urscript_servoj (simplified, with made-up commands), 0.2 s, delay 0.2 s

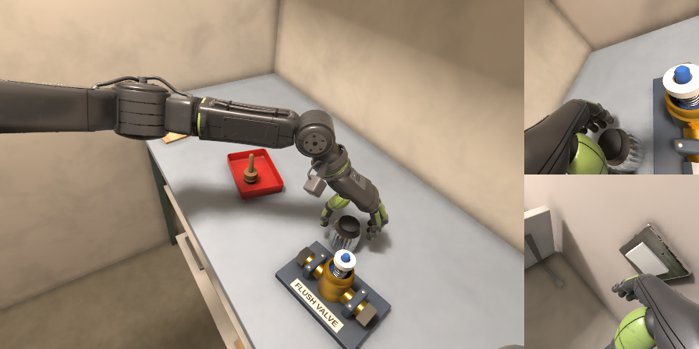R joints 29 7 -4 123 -13 -59 91, 590 -227 1211, 90 42 -7, 43 -87 25, 96, tips 15 -12 123, 21 106 124, 4 106 125, -13 107 122, -28 104 102. L joints 66 17 -68 56 69 -52 -10, 645 57 875, -1 -1 -100, -73 68 0, 77, tips 15 -1 124, 21 -93 125, 4 -93 125, -13 -93 121, -27 -93 108. Torso joints 447. Camera 290 -188 1359, 37 64 -67, 89 -46 6
right: servoj([0.5120, 0.1268, -0.0714, 2.1478, -0.2342, -1.0304, 1.5801])
right: rq_move(0)
right: set_thumb([0.015, -0.012, 0.123])
right: set_index([0.021, 0.106, 0.124])
right: set_middle([0.004, 0.106, 0.125])
right: set_ring([-0.013, 0.107, 0.122])
right: set_little([-0.028, 0.104, 0.102])
left: servoj([1.1543, 0.2942, -1.1823, 0.9767, 1.2102, -0.9105, -0.1734])
left: rq_move(50)
left: set_thumb([0.015, -0.001, 0.124])
left: set_index([0.021, -0.093, 0.125])
left: set_middle([0.004, -0.093, 0.125])
left: set_ring([-0.013, -0.093, 0.121])
left: set_little([-0.027, -0.093, 0.108])
set_torso([0.447])

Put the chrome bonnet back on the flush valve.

right: servoj([0.5148, 0.1270, -0.0714, 2.1484, -0.2332, -1.0335, 1.5793])
left: servoj([1.1339, 0.2811, -1.2050, 0.9370, 1.2231, -0.8613, -0.1991])
left: rq_move(54)
left: set_middle([0.004, -0.092, 0.125])
left: set_little([-0.027, -0.094, 0.108])
set_torso([0.445])
